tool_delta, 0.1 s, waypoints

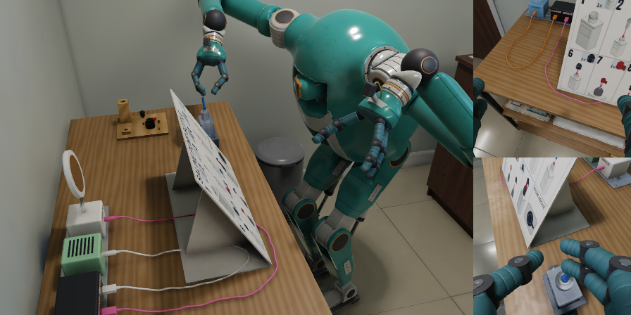R -95 548 1217, -8 63 -77, -99 0 10, 16, tips 0 -17 146, 12 16 147, -12 16 147. L 203 486 759, -68 61 -41, -50 3 87, 126, tips 0 75 145, 12 -74 147, -12 -74 147. Base. Camera 1542, -1 55 84, 100 2 0

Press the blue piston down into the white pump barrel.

R491500510500499499501t500500500i500500500m500501500 L500500500 B500500500
